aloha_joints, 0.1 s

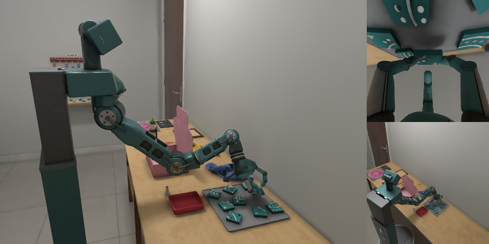R joints 22 44 79 -38 -105 -56, 622 -306 868, 57 -33 -75, 75 57 32, 39, tips 0 -35 152, 31 18 152, -12 7 145. Torso joints 542. Base. Camera -86 -920 1420, 45 84 -29, 88 -47 2
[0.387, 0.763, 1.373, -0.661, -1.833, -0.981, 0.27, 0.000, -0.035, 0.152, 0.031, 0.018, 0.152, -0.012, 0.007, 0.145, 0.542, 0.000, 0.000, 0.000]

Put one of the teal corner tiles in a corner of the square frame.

[0.363, 0.792, 1.464, -0.747, -1.848, -1.141, 0.16, 0.000, -0.018, 0.147, 0.009, 0.006, 0.144, -0.012, 0.007, 0.145, 0.543, 0.000, 0.000, 0.000]
